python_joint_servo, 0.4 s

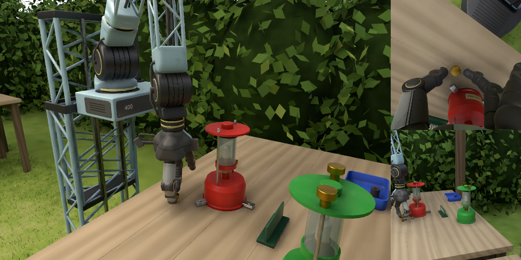R joints 19 32 -5 137 13 12 -151, 458 -169 41, -1 1 -100, -43 90 1, 35, tips 0 -30 176, 30 125 157, 0 28 178, -30 124 157. Torso joints 569. Camera 876 -686 426, -53 79 -31, 83 56 0
arm.servo_j([0.334, 0.556, -0.080, 2.386, 0.231, 0.215, -2.644])
arm.gripper.move(0.035)
arm.move_thumb(0.000, -0.030, 0.176)
arm.move_index(0.030, 0.125, 0.157)
arm.move_middle(0.000, 0.028, 0.178)
arm.move_ring(-0.030, 0.124, 0.157)
torso.move(0.569)

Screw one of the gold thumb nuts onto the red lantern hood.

arm.servo_j([0.344, 0.574, -0.069, 2.386, 0.231, 0.195, -2.644])
arm.gripper.move(0.021)
arm.move_thumb(0.000, -0.023, 0.176)
arm.move_index(0.030, 0.125, 0.158)
arm.move_middle(0.000, 0.020, 0.178)
